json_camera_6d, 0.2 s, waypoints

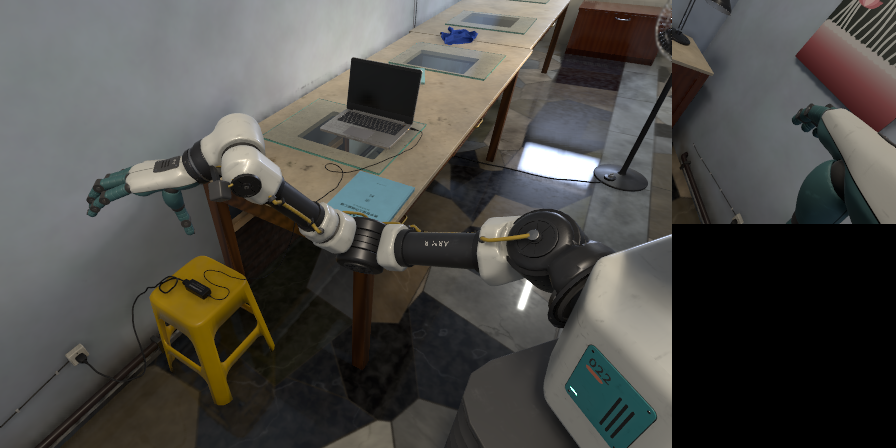R -326 -2 676, -44 71 55, -88 -23 -42, 96, tips 15 -28 114, 21 121 114, 4 122 115, -13 123 112, -29 118 91. Base. Camera 1579, -2 -76 -65
{"arm": {"position": [-0.326, -0.002, 0.676], "rotation": [0.170, 0.665, -0.728, -0.880, -0.230, -0.415], "gripper": 0.096, "thumb": [0.015, -0.028, 0.114], "index": [0.021, 0.121, 0.114], "middle": [0.004, 0.122, 0.115], "ring": [-0.013, 0.123, 0.112], "little": [-0.029, 0.118, 0.091]}, "base": [0.000, 0.000, 0.000]}

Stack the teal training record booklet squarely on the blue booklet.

{"arm": {"position": [-0.326, -0.001, 0.675], "rotation": [0.170, 0.664, -0.728, -0.880, -0.229, -0.415], "gripper": 0.096, "thumb": [0.015, -0.029, 0.114], "index": [0.021, 0.121, 0.114], "middle": [0.004, 0.122, 0.115], "ring": [-0.012, 0.123, 0.111], "little": [-0.029, 0.119, 0.091]}, "base": [-0.005, -0.006, 0.000]}
